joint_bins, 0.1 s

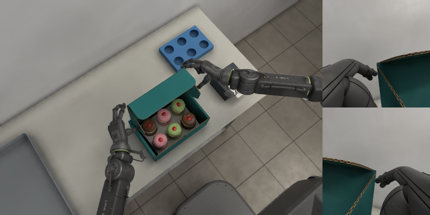R joints 49 56 -65 107 8 -16 98, 595 -137 235, 39 66 -64, 87 -2 50, 81, tips 13 -9 103, 20 87 105, 5 87 105, -8 34 55, -18 33 50. L joints 51 55 -67 105 12 -16 94, 598 128 236, 37 -67 -64, -87 -1 -49, 81, tips 13 9 104, 20 -87 105, 5 -87 105, -8 -34 56, -18 -33 50. Torso joints 861. Base. Camera 309 212 1139, 26 -20 -94, -59 -80 1

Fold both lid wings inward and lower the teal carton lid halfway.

140 127 113 122 133 144 122 255 128 129 129 128 128 128 128 128 128 128 128 128 128 128 128 142 128 111 123 134 143 122 255 128 128 127 128 128 128 128 128 128 128 128 128 128 128 128 128 128 128 128
